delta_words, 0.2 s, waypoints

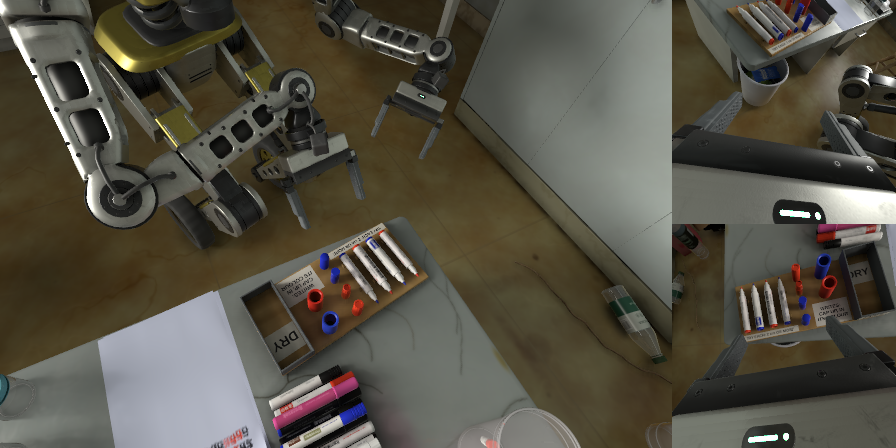R 18 531 371, 34 79 -50, -83 0 -56, 110. L 171 584 592, -39 59 -71, -91 -16 38, 110. Base. Camera 670, 4 85 53, 100 -4 0

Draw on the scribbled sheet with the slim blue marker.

R right 1 down 1 near 1 tipaway 0 L right 0 B500500500
